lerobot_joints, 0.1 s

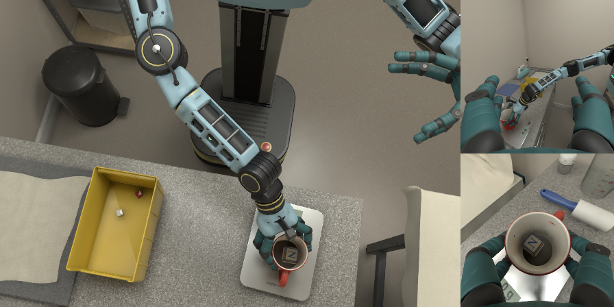R joints 71 -15 -90 40 -128 38 -59, 630 185 93, 56 42 -71, 60 -80 1, 68, tips 19 -41 131, 19 43 131, -19 42 131, -19 -40 131. L joints 4 46 42 113 -50 88 -132, 385 313 432, 36 -93 -7, -93 -35 -5, 112, tips 19 66 131, 19 -66 131, -19 -66 131, -19 66 131. Torso joints 823. Camera 726 76 1057, -30 -6 -95, -18 98 0
{"right_j1.pos": 70.9, "right_j2.pos": -14.6, "right_j3.pos": -89.9, "right_j4.pos": 39.9, "right_j5.pos": -128.2, "right_j6.pos": 38.2, "right_j7.pos": -58.8, "right_grip.pos": 61, "right_thumb_x.pos": 18.6, "right_thumb_y.pos": -40.9, "right_thumb_z.pos": 130.6, "right_index_x.pos": 18.6, "right_index_y.pos": 42.9, "right_index_z.pos": 131.1, "right_middle_x.pos": -18.6, "right_middle_y.pos": 41.5, "right_middle_z.pos": 131.2, "right_ring_x.pos": -18.6, "right_ring_y.pos": -40.3, "right_ring_z.pos": 131.2, "left_j1.pos": 4.5, "left_j2.pos": 46.1, "left_j3.pos": 42.5, "left_j4.pos": 113.1, "left_j5.pos": -50.0, "left_j6.pos": 88.3, "left_j7.pos": -132.2, "left_grip.pos": 100, "left_thumb_x.pos": 18.6, "left_thumb_y.pos": 66.1, "left_thumb_z.pos": 131.0, "left_index_x.pos": 18.6, "left_index_y.pos": -66.2, "left_index_z.pos": 131.0, "left_middle_x.pos": -18.6, "left_middle_y.pos": -66.2, "left_middle_z.pos": 131.0, "left_ring_x.pos": -18.6, "left_ring_y.pos": 66.2, "left_ring_z.pos": 131.0, "t1.pos": 823.2}

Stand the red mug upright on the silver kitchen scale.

{"right_j1.pos": 70.9, "right_j2.pos": -14.1, "right_j3.pos": -90.1, "right_j4.pos": 40.7, "right_j5.pos": -128.6, "right_j6.pos": 38.2, "right_j7.pos": -58.3, "right_grip.pos": 48, "right_thumb_x.pos": 19.0, "right_thumb_y.pos": -18.6, "right_thumb_z.pos": 127.0, "right_index_x.pos": 19.6, "right_index_y.pos": 10.9, "right_index_z.pos": 125.1, "right_middle_x.pos": -17.6, "right_middle_y.pos": 8.4, "right_middle_z.pos": 124.3, "right_ring_x.pos": -17.6, "right_ring_y.pos": -8.4, "right_ring_z.pos": 124.2, "left_j1.pos": 4.4, "left_j2.pos": 46.1, "left_j3.pos": 42.5, "left_j4.pos": 113.2, "left_j5.pos": -49.9, "left_j6.pos": 88.3, "left_j7.pos": -132.2, "left_grip.pos": 100, "left_thumb_x.pos": 18.6, "left_thumb_y.pos": 66.1, "left_thumb_z.pos": 131.0, "left_index_x.pos": 18.6, "left_index_y.pos": -66.2, "left_index_z.pos": 131.0, "left_middle_x.pos": -18.6, "left_middle_y.pos": -66.2, "left_middle_z.pos": 131.0, "left_ring_x.pos": -18.6, "left_ring_y.pos": 66.2, "left_ring_z.pos": 131.0, "t1.pos": 823.2}
